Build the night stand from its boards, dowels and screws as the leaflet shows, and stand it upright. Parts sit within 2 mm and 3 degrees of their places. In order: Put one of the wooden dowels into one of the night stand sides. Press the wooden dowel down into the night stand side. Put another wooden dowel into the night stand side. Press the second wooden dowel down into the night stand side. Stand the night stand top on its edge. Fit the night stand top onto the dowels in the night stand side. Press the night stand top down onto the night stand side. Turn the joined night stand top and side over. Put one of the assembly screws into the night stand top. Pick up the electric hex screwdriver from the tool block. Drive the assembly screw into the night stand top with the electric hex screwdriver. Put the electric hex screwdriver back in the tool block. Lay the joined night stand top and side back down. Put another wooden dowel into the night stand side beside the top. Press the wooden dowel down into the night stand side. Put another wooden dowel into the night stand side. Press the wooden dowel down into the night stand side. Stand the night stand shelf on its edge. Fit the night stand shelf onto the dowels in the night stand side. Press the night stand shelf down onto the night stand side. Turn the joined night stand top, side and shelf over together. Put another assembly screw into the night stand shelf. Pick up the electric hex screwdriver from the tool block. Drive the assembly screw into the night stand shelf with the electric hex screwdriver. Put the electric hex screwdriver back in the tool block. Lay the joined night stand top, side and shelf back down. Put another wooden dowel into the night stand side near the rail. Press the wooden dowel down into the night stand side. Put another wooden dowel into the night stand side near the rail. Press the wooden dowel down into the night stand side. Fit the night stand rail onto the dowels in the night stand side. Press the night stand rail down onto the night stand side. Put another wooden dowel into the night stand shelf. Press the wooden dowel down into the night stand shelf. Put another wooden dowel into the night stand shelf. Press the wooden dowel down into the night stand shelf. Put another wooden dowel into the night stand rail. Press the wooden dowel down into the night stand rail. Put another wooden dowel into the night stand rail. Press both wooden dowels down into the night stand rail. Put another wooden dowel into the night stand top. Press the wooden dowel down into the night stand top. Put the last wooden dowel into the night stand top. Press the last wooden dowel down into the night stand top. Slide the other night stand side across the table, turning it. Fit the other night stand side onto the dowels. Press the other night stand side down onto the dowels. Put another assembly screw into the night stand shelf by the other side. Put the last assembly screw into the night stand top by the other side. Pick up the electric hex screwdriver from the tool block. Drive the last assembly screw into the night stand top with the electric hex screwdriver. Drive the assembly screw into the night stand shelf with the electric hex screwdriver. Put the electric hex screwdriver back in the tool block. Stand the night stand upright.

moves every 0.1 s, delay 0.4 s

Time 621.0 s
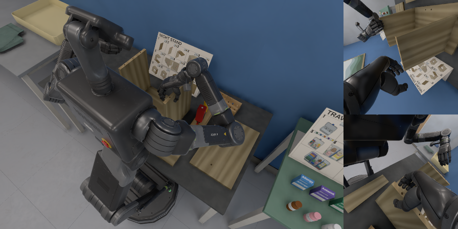C556 R494683395496599490403498524042t515518624i521575625m504575625r488576622l473578609e556679343 L420674479556545570427487567034t515478625i521429626m504429626r487428622l473427610e349693411

R525497527494519507500
R525497528494520508500
R524497527494519508500
R523497526494519508500
R523497526494519508500
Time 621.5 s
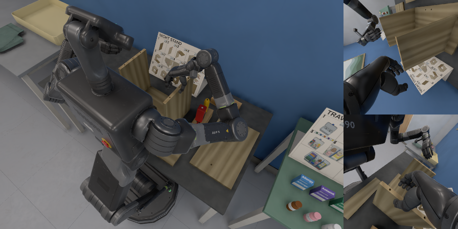C556 R502675403485598485411493544042t515518624i521575625m504575625r488576622l473578609e558674346 L420674479556545570427486567034t515478625i521429626m504429626r487428622l473427610e349693411

R523497526494519508500
R523499527494519508500
R523500526494519508500
R523502526494519508500
R523502525494519508500
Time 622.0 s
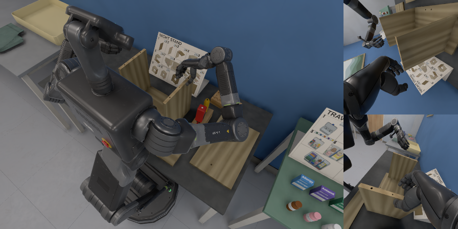C556 R512674416466592482431488571042t515518624i521575625m504575625r488576622l473578609e558673345 L420674479556545570427487567034t515478625i521429626m504429626r487428622l473427610e349693411

R523504525495519508500
R523505525495519509500
R522508525495519509500
R523509524494519509500
R523511524494519508500
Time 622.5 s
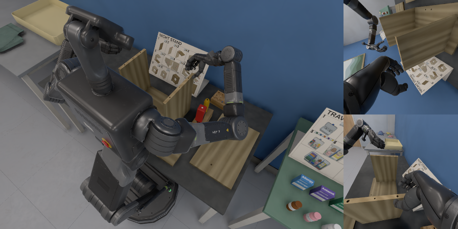C556 R522674429449585486458489590042t515518624i521575625m504575625r488576622l473578609e558673347 L420674479556545570427487567034t515478625i521429626m504429626r487428622l473427610e349693411

R523512524495519508500
R522514524495519508500
R523516524495519509500
R523518523495519509500
R523520523495519509500
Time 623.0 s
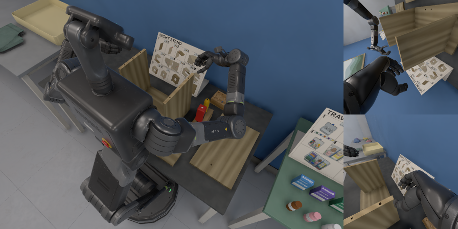C556 R532678442434575497490494599042t515518624i521575625m504575625r488576622l473578609e556674349 L420674479556545570427487567034t515478625i521429626m504429626r487428622l473427610e349693411

R522521523495519508500
R522522523495519508500
R521523523495519508500
R521525524494520509500
R520526524494520509500e492499513
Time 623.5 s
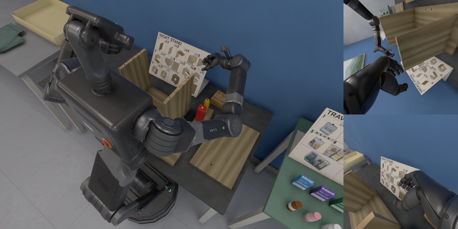C556 R543686454425565513521504598042t515518624i521575625m504575625r488576622l473578609e554676352 L420674479556545570427487567034t515478625i521429626m504429626r487428622l473427610e349693411

R520527523495519508500e492497514
R520527524495519507500e490497517
R519527524495520507500e488497520
R517526525494520508500
R516525524495519507500
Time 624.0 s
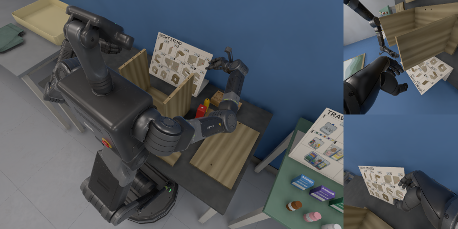C556 R553698467423556531549518585042t515518624i521575625m504575625r488576622l473578609e550677357 L420674479556545570427486567034t515478625i521429626m504429626r487428622l473427610e349693411

R512520519496515506500
R508514513497511504500
R505506507
R502502502
hold
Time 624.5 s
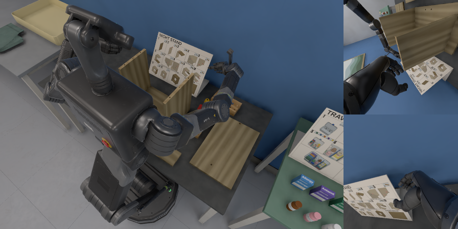C556 R561711479429550550569532565042t515518624i521575625m504575625r488576622l473578609e544674368 L420674479556545570427486567034t515478625i521429626m504429626r487428622l473427610e349693411

hold
hold
hold
hold
R500498499
hold
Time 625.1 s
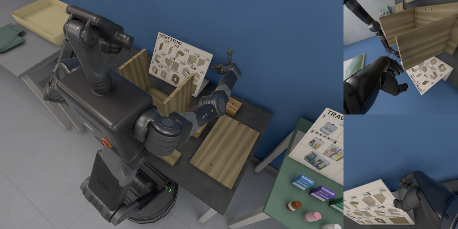C556 R563714482432549554572536559042t515518624i521575625m504575625r488576622l473578609e541671373 L420674479556545570427487567034t515478625i521429626m504429626r487428622l473427610e349693411

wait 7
R496501501
R492503502500501500500
R486505504
R484506505499501500500
R483507506
R485506506
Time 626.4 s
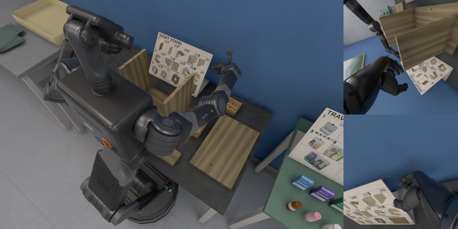C556 R563714482432549554572536559042t515518624i521575625m504575625r488576622l473578609e541671373 L420674479556545570427487567034t515478625i521429626m504429626r487428622l473427610e349693411

R486505505
R487505504
R490504503
R493503501
hold
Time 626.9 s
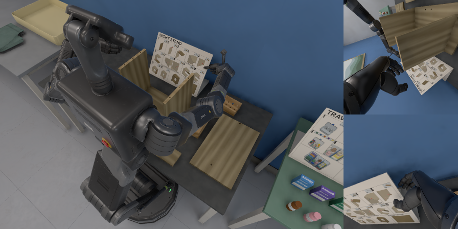C556 R555717485432550554573536558042t515518624i521575625m504575625r488576622l473578609e538674373 L420674479556545570427487567034t515478625i521429626m504429626r487428622l473427610e349693411

hold
hold
Rt500502500i500498500m500498500r500497500l500498500
Rt500505500i500496500m500495500r500495500l500496500
Ri500496500r500495500
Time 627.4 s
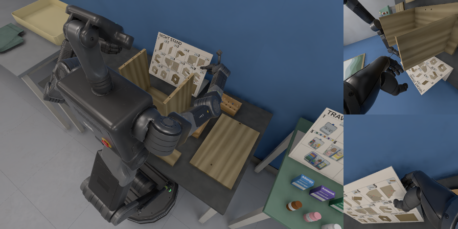C556 R551719487432550554573536558042t515518624i521575625m504575625r488576622l473578609e536675374 L420674479556545570427487567034t515478625i521429626m504429626r487428622l473427610e349693411

Ri500496500m500495500r500495500l500496500
Rt500503500i500496500m500495500r500495500l500496500
Ri500496500m500495500r500495500l500496500
Rt500503500i500496500m500495500r500495500l500495500
Rt500503500i500496500m500495500r500495500l500495500
Rt500503500i500496500m500495500r500495500l500495500
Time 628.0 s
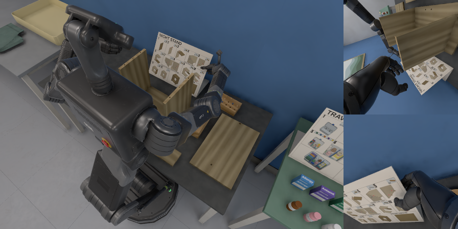C556 R551719487432550554573536558033t515523624i521571625m504570625r488570622l473574609e536675374 L420674479556545570427487567034t515478625i521429626m504429626r487428622l473427610e349693411

Rt500503500i500496500m500495500r500494500l500495500
Rt500503500i500496500m500495500r500494500l500494500
Rt500503500i500496500m500495500r500494500l500494500
Rt500504500i500495500m500495500r500494500l500494500
Rt500504500i500495500m500495500r500495500l500494500
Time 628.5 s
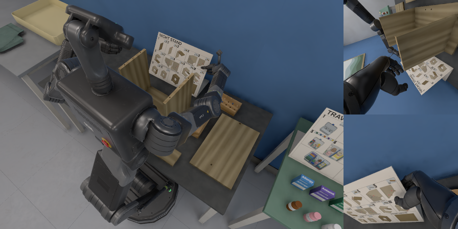C556 R551719487432550554573536558022t515527624i521564625m504562625r488562622l472566609e536675374 L420674479556545570427487567034t515478625i521429626m504429626r487428622l473427610e349693411

Rt500504500i500495500m500495500r500498500l500494500
Rt500504500i500495500m500496500r500500499
Rt500504500i500495500
Rt500504501i500496500
Ri500497500
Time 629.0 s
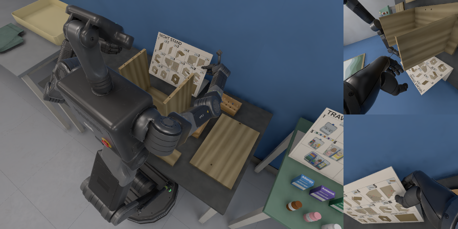C556 R551719487432550554573536558009t515532624i521558625m504554625r487553622l472557610e536675374 L420674479556545570427487567034t515478625i521429626m504429626r487428622l473427610e349693411

Rt501512496i499494497m501496498r500499500l500496500
R500499500t502524489i499487494m501492496r501497499
Rt504533482i499482490m501489494r501496498
Rt504531484
Rt504531484i498481491m501488494
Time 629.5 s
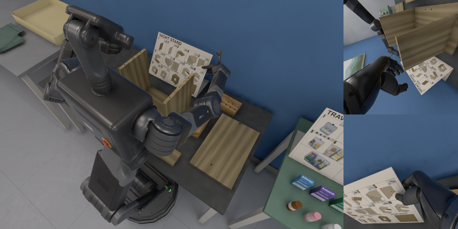C556 R551719487432550554573536558001t515536625i521552626m504552626r487553621l472553610e536675374 L420674479556545570427487567034t515478625i521429626m504429626r487428622l473427610e349693411

R501499498500500501500
R500499497500498501500
R499499496500496500500
R498498494500494500500
R498498492500494500500
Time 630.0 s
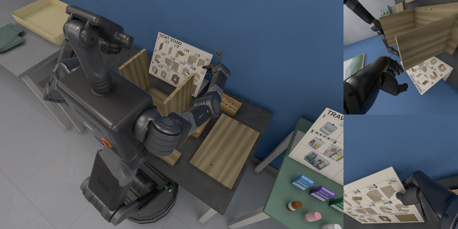C556 R551719487432550554573536558000t515539623i520551625m504551625r488553621l472549610e536675374 L420674479556545570427487567034t515478625i521429626m504429626r487428622l473427610e349693411

R497498490500495500500
R497499488
R496499487
R495499487500499500500m499488493r500499500
R495498487
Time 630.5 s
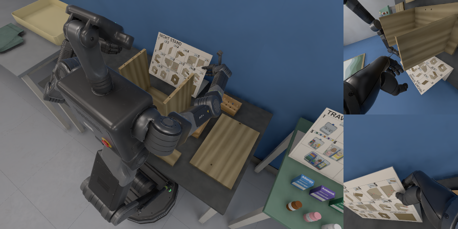C556 R550719485429550549569537563000t516539624i522551625m506550626r488552621l472549610e536675374 L420674479556545570427487567034t515478625i521429626m504429626r487428622l473427610e349693411

R495499487500499501500
R495499487500498501500
R496499487m502490494r500498499e508506486
R496499488
R496499488500499500500
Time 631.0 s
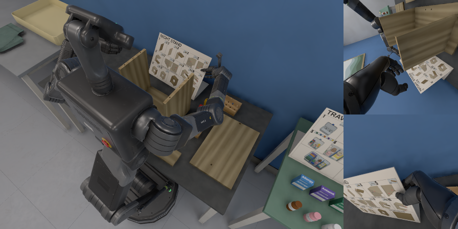C556 R548719480428550547567536565000t516539624i522551625m504550625r488551621l472549610e539681367 L420674479556545570427487567034t515478625i521429626m504429626r487428622l473427610e349693411

R496499491
R498498494
hold
Rm499489494
hold
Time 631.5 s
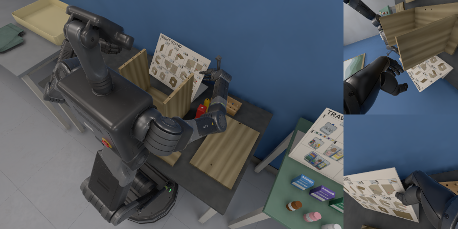C556 R545719474426550546566537566000t517539624i522551625m506550625r488550620l472549610e542684360 L420674479556545570427487567034t515478625i521429626m504429626r487428622l473427610e349693411

hold
Rm497488493 L498498503496498501500t500504500i500496500m500495500r500496500l500495499
L495498508492496502500t500508500i500492500m500492500r500492500l500491499
L492498516488492503500
Rm501491495 L491500521485490504500l500496500
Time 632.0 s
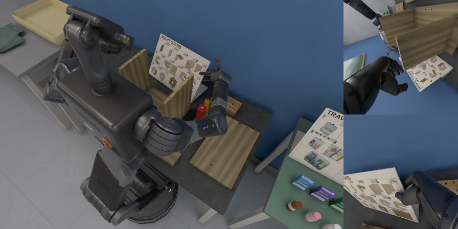C556 R545719473426550546566537566000t518538624i522551625m508549625r488549620l472549610e543685358 L420674479556545570427487567034t515478625i521429626m504429626r487428622l473427610e349693411

L492501525484488503500
L493503526483487502500
L495504526484486501500
L495504525484486500500
L496504524485486499500
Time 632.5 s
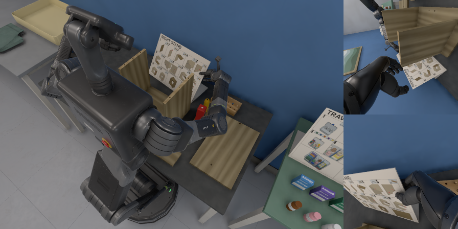C556 R545719473426549546566537566000t517538624i522551625m502549625r488549620l472549610e543685358 L417675485548557567422493562049t515485625i521421626m504421626r487421622l472418609e347688417

L496504523485486498500
Rt501531484m503491495r500499500 L496503522485486498500
L496503520485485498500
L497504518486485497500
L498505516486485497500
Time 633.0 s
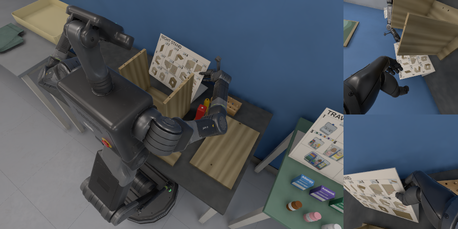C556 R545719473426549546566537566000t517538624i522551625m502549625r488549620l472549610e543685358 L414678497533575557410507543050t515486625i521421626m504421626r487420622l472418609e345680426

L498504515486486496500
Rr501498499 L499504514486486496500
L499505514486485495500
L500506512486485495500
L501506511486485495500
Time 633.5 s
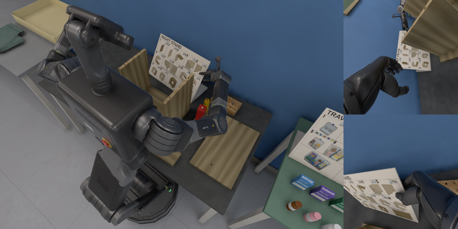C556 R545719473426550546566537566000t517538624i522551625m503549625r488549620l472549610e543685358 L412681507524587544403518517050t515486625i521421626m504421626r487420622l472418609e345674432

L502506510486486495500e500491506
L504507510486486495500
L504508509486486494500
L506510508486486494500
L507510508486486494500
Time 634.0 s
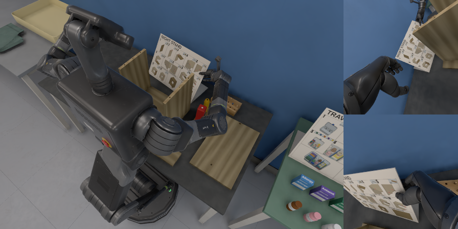C556 R545719473426550546566537566000t517538624i522551625m503549625r489549620l472549610e543685358 L412685513522594527404526488050t515486625i521421626m504421626r487420622l472418609e346671436

L508511507486486494500
L509512507486486494500
L511514507486486494500
Rt500531484m502490494 L513515507485486493500
L515516507485486493500
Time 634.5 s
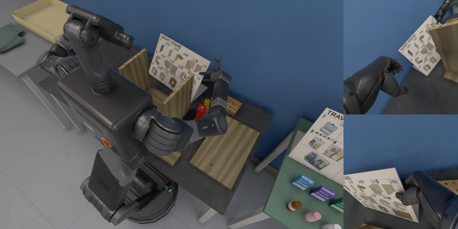C556 R545719473426549546566537566000t517538624i522551625m503549625r489549620l472549610e543685358 L414690518527596509413528460050t515486625i521421626m504421626r487420622l472418609e347668439

L517517507486487493500
L518519507486487493500
L520521507486487493500
L522522507485487493500
L524523508485487493500
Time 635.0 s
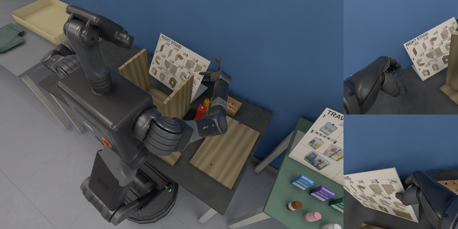C556 R545719473426550546566537566000t517538624i522551625m508549625r489549620l472549610e543685358 L420697521537593492428523434050t515486625i521421626m504421626r487420622l472418609e351670442

L526525508485487492500
L528527509486487492500
L531529509486488492500
L533530510485488493500
L536532511485488493500
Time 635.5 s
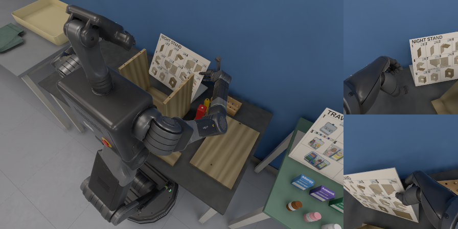C556 R545719473426550546566537566000t517538624i522550625m508549625r489549620l472549610e543685358 L431707525550584479447511416050t515486625i521421626m504421626r487420622l472418609e359676445

L537533511485488493500
L536533511487489493500
L531528510489490494500
L524521507492493496500
Rt501531484m497489494r500498499 L516513503495495497500
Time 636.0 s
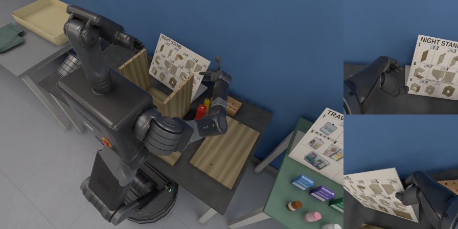C556 R545719473426550546566537566000t517538624i522550625m508549625r489549620l472549610e543685358 L446722530565570471465494406050t515486625i521421626m504421626r487420622l472418609e376684449

L508506501
hold
L500498499500500500500
L500498498
hold
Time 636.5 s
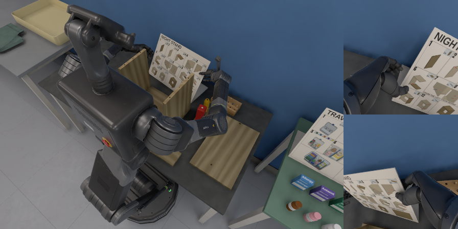C556 R545719473426549546566537566000t517538624i522551625m507549625r489549620l472549610e543685358 L461734534575558469477479405050t515486625i521421626m504421626r487420622l472418609e394687453

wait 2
Rm499490494r500497498
L499498499
Rm501491495 L498498499
Rm503493497
hold
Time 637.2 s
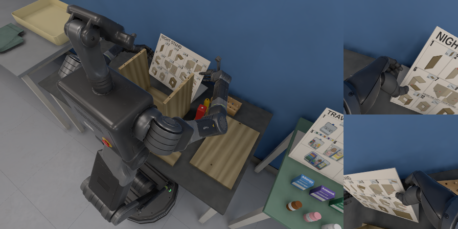C556 R545719473426549546566537566000t517538624i522551625m505549625r488549620l472549610e543685358 L461735535576558469478479405050t515486625i521421626m504421626r487420622l472418609e395687453

Rm502492496
Rm501491495
L502498497
L505498494
L509498490
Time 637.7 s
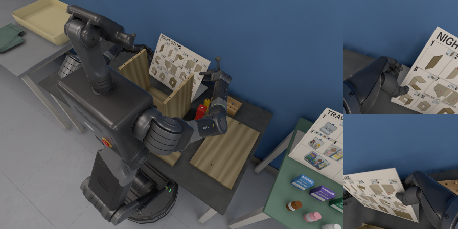C556 R545719473426549546566537566000t517538624i522551625m504549626r488548619l472549610e543685358 L461735535576558469478479405050t515486625i521421626m504421626r487420622l472418609e395687453

L513498487
L514498486
L513498487500499500500
L509498488
L504498487
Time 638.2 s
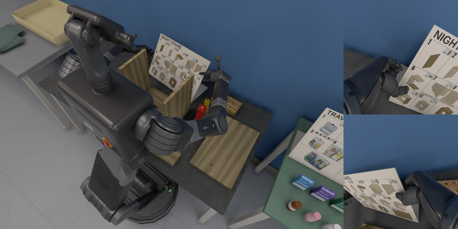C556 R545719473426549546566537566000t517538624i522551625m505549626r488548619l472549610e543685358 L463735533576558469478479405050t515486625i521421626m504421626r487420622l472418609e394688452

L498497487
L494497486e483502494
Rt500531484m500490494 L491497486
L491497486i500500499
L491497486
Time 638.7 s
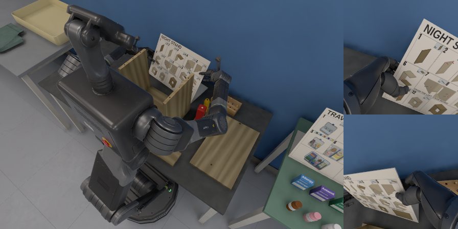C556 R545719473426549546566537566000t517538624i522551625m505549626r488548619l472549610e543685358 L467735527576558470479479405050t515486625i521421626m504421626r487420622l472418609e391691449

Ri497482491m501491495r501496498 L492496486i500501499
L491497486
L491497487
L492497488
R500499499500500500500 L494497490
